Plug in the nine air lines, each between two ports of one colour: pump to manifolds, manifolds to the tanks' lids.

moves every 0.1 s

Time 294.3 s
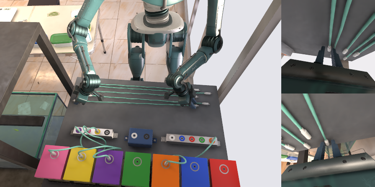C558 R412721379443582503494500400022e419663447 L567720371557581487523500597022e588672432

L498503494
L499505497
L500506499
L500505500
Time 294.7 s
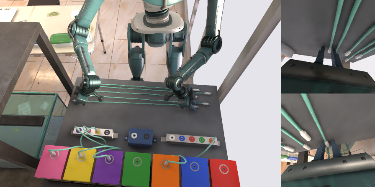C558 R412722379443582504494500400023e420663447 L566722369556582487522500597022e586671431

hold
hold
R500503499500500500477 L499503500500500501478
hold
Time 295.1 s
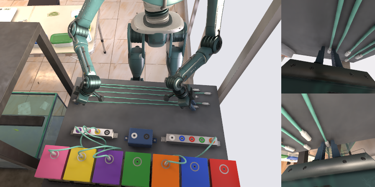C558 R412722379442582504494500400014e420663447 L567722369557581488522499597018e586671431

hold
L499503497
hold
hold
R500500499499500499500 L500501499
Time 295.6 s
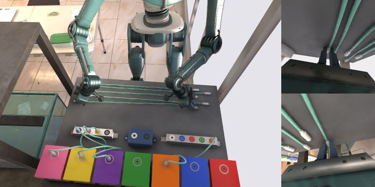C558 R412722379442582504494500400010e420663446 L566722369556582487522500597010e586671431

R502489498498501496500e498500504 L498491498498497504500
R504475495497502493500 L496478497496494507500
R508462487495504489500 L495469493494492511500
R512458476494505486500 L493469488493490513500
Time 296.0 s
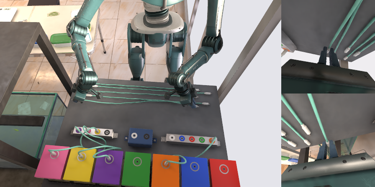C558 R413715377448586502492498400010e418662447 L565716368551585487517505598010e588671431

R515459467494506484500 L492473482492489514500
R518462462493506483500 L491477478492489514500
R525467462493505483500 L492480476492489514500
R532470463493505483500 L492481475492489514500
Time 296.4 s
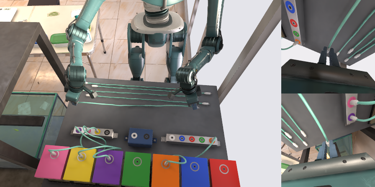C558 R420699364470595497482491402010e421660436 L562705360536592484499518598010e586670428

R540474467493506484500 L491481476492490514500e489496493
R546478471493506485500 L491481476492490514500
R551483476494505485500 L492481476492489514500
R553487479494504486500 L493481476492489514500
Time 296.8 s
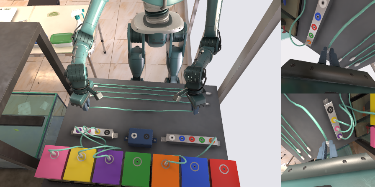C558 R438688351492599490472488405010e431660425 L558697350520595477479527594010e582668425

R555489481494504487500 L493482476492489514500
R555488482494505487500 L494482476492489514500
R555488482494505486500e532505488 L495483476492489514500
R554489481494504486500e533504489 L495483476492490514500
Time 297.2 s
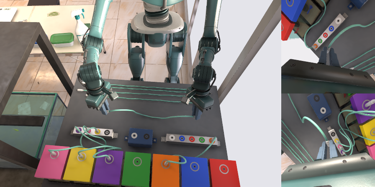C558 R464683342513597481462487409010e444662419 L556689339503594467456531584010e579666422

R554489481494504487500 L495483476491490514500
R554488482494504487500 L496483477492489514500
R556488482494504487500 L495484477492489514500
R556489482494505486500 L496484476492489514500
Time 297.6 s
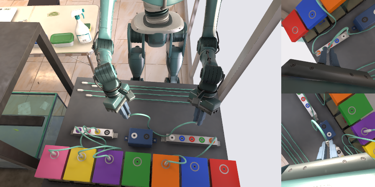C558 R487678335529591472454488412010e457662416 L554682329491589455438530572010e576664420

R556492482494505486500 L496485474492489514500
R555497484494505486500 L495486473492489514500
R555503486494505486500 L494487472491490514500
R555510488494505486500 L494488471491490514500
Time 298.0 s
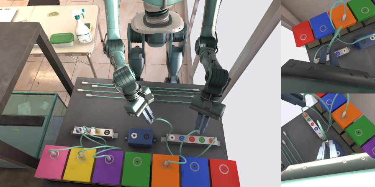C558 R511677328544581462445491417010e469663416 L552676317482580443422523558010e573661417

R553516490494504486500e531508513 L494490470492489514500
R550522492494504486500 L494491467492489514500
R547528494494505486500 L493494465492489514500
R543532497494505488500e515507515 L492497463492489514500
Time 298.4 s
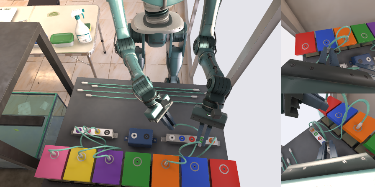C558 R533686325557568453439496421010e481665421 L549672303477568431410512542010e570657413

R536538499495504490500e507505511 L491505462492490513500
R527541499496503492500e506503507 L492512465493491512500
R516537500498501494500 L496519478495494507500
R506527500 L498520492498498503500
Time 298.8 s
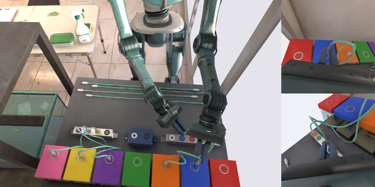C558 R545701325562558447435500424010e484667425 L547676290476558422405501530010e568649407

R500515500 L500516499
R499507500 L500508500
R500503500500501500500
L500501500
